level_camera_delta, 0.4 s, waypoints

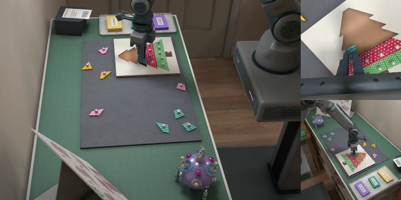R -7 879 1215, 0 100 1, 36 -1 93, 9. Camera 924, 2 67 74, 100 -3 0

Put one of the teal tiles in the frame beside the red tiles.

R501509498500500500497
